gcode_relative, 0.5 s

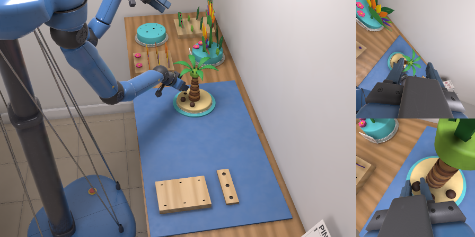R 604 69 908, 63 27 -73, 38 -93 -1, 25. L 574 213 1268, 67 -44 -60, 10 -75 65, 60. Base. Camera -82 -1389 2193, 30 67 -68, 91 -41 0

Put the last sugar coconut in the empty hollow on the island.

T1 G91 G1 X10.3 Y4.3 Z-5.6 A-0.1 B-0.6 C0.6 S20.9
